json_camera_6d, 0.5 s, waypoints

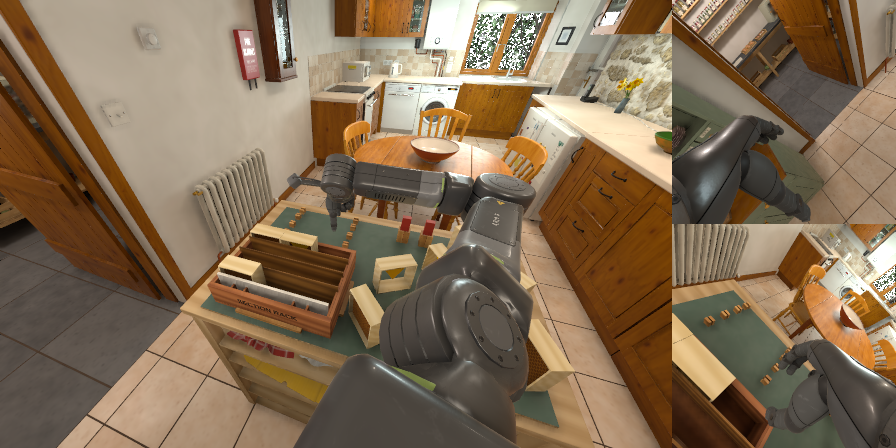R -3 -15 703, -1 78 63, 7 -63 78, 55, tips 15 12 124, 24 82 125, 6 82 125, -10 40 66, -21 39 60. L -624 189 -100, 0 79 62, 84 33 -43, 96, tips 15 12 123, 21 -106 124, 4 -106 125, -13 -107 122, -28 -104 102. Base. Head -57 38. Camera 621, 0 -79 -62
{"right": {"position": [-0.003, -0.015, 0.703], "rotation": [-0.998, -0.047, 0.048, 0.067, -0.626, 0.777], "gripper": 0.055, "thumb": [0.015, 0.012, 0.124], "index": [0.024, 0.082, 0.125], "middle": [0.006, 0.082, 0.125], "ring": [-0.010, 0.040, 0.066], "little": [-0.021, 0.039, 0.060]}, "left": {"position": [-0.624, 0.189, -0.100], "rotation": [0.541, -0.520, 0.661, 0.841, 0.333, -0.427], "gripper": 0.096, "thumb": [0.015, 0.012, 0.123], "index": [0.021, -0.106, 0.124], "middle": [0.004, -0.106, 0.125], "ring": [-0.013, -0.107, 0.122], "little": [-0.028, -0.104, 0.102]}, "base": [0.000, 0.000, 0.000], "head": [-0.999, 0.661]}

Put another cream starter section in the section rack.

{"right": {"position": [0.197, -0.043, 0.741], "rotation": [-0.994, 0.063, -0.089, -0.109, -0.624, 0.774], "gripper": 0.055, "thumb": [0.015, 0.012, 0.124], "index": [0.024, 0.082, 0.125], "middle": [0.006, 0.082, 0.125], "ring": [-0.010, 0.040, 0.066], "little": [-0.021, 0.039, 0.060]}, "left": {"position": [-0.623, 0.189, -0.100], "rotation": [0.541, -0.520, 0.661, 0.841, 0.334, -0.426], "gripper": 0.096, "thumb": [0.015, 0.012, 0.123], "index": [0.021, -0.106, 0.124], "middle": [0.004, -0.106, 0.125], "ring": [-0.013, -0.107, 0.122], "little": [-0.028, -0.104, 0.102]}, "base": [0.000, 0.000, 0.000], "head": [-0.998, 0.661]}
